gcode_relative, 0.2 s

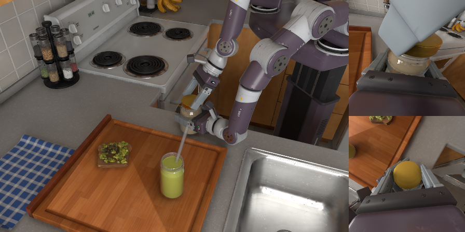R 511 36 143, 53 -6 -84, -12 -99 0, 72. L 517 16 69, 34 -92 -17, -94 -35 1, 84. Camera 932 818 791, -32 -70 -63, -91 41 0

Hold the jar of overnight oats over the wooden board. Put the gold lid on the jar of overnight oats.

T1 G91 G1 X-0.1 Y-0.6 Z-4.3 A0.0 B0.0 C0.0 S61.7
T2 G91 G1 X0.0 Y0.0 Z0.0 A0.0 B0.0 C0.0 S73.7
